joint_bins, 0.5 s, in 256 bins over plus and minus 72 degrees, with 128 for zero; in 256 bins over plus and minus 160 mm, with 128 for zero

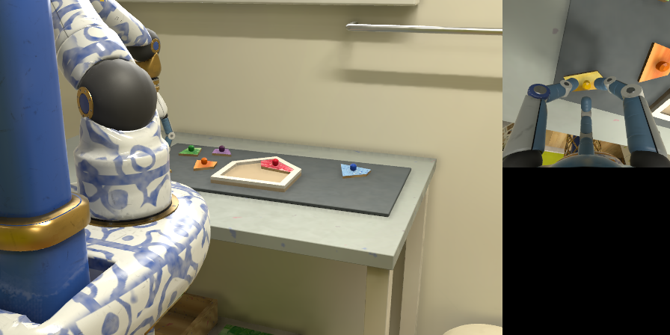R joints -64 53 -52 99 50 55 90, 485 228 827, -1 0 -100, -14 -99 0, 29, tips 0 -22 147, 20 11 146, -20 11 147. Torso joints 500. Base. Camera -668 -524 1240, 87 38 -31, 39 -92 -1

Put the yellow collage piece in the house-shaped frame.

130 130 131 130 131 124 125 37 128 132 128 125 127 128 132 125 128 128 128 128 128
